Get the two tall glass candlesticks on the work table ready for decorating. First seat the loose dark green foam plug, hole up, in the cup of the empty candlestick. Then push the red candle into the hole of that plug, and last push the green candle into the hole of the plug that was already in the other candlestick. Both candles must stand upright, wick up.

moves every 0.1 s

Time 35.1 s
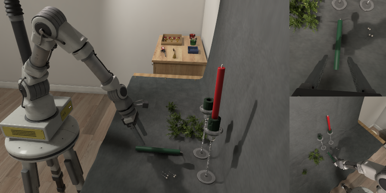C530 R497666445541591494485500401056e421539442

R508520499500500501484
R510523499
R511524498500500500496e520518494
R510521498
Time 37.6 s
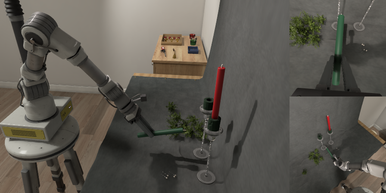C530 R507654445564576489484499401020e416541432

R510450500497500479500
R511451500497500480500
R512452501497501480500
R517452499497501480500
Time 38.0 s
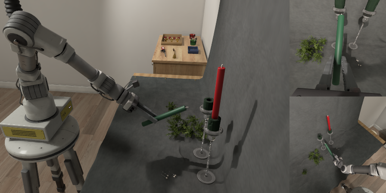C530 R511635445582556486483500401020e406539426

R522453498497501481500
R531454497497500481500
R536455496497500482500
R543456494497500483500
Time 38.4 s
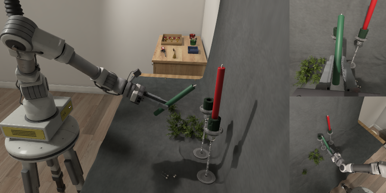C530 R523618443593534484483500401020e405542422

R546456494497501483500
R547457494497501484500
R546458494497501484500
R546459494497500484500
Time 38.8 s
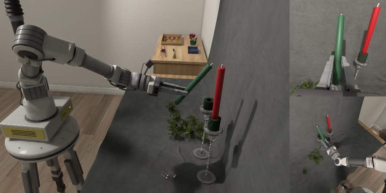C530 R541601441597513482482500402020e413548420

R546464494498500485500
R546470494498500487500
R543478495498500490500
R537486496498500493500
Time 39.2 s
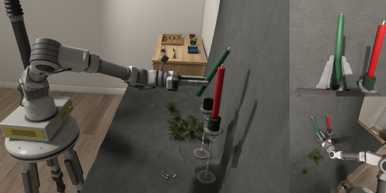C530 R558590439598497481481500402020e423557418

R530493497499500495500
R522497498
R514500498500500498500
R507500499
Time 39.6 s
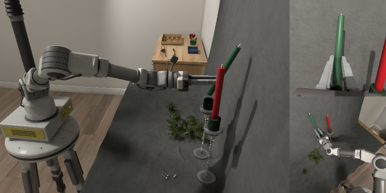C530 R566589438598493481481500402020e430563418

hold
hold
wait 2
R499502500
R498504500
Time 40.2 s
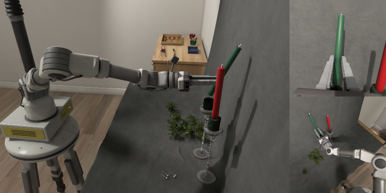C530 R566589438598493481481500402020e431563418

R498506500
R499507500
R500507500
R501506500
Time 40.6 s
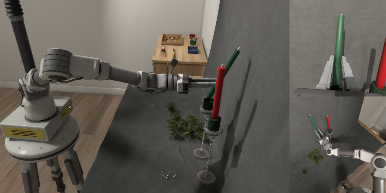C530 R566592438598493481481500402020e431565418

R500506500
R500506500
R500505500
R500503500500500498500
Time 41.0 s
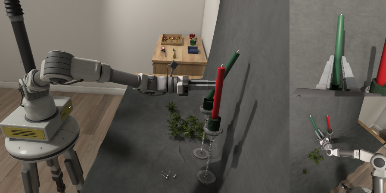C530 R566594438598493481481500402020e432566417

R499501500499500496500
R498501500498500493500
R496500501498500490500
R495500501498500489500
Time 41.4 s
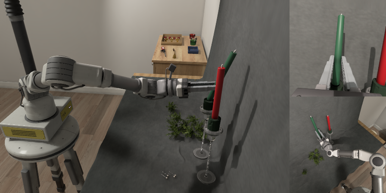C530 R565595438597485482481500402020e433571415

R494500501498500488500
R494501501498500489500
R494502502498500489500
R495502502498500490500
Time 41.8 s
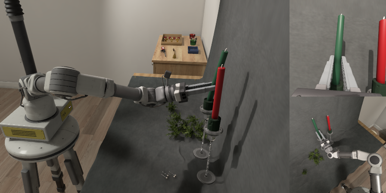C530 R563595438594470482481500402020e435578413

R495503501498500491500
R496503500499500492500
R496504500499500494500
R498505500
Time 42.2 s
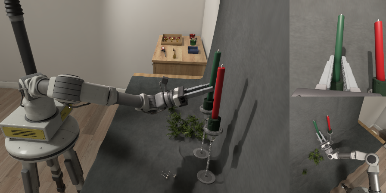C530 R561596439590460483481500402020e437584412

R499505500
R500506500
R500506500
R500505500
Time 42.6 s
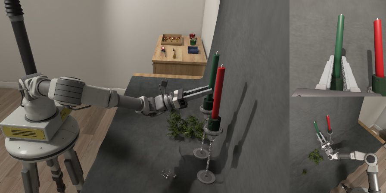C530 R561598439590459483481500402020e438585412

R500503500
R500503500
R500503500
R500503500
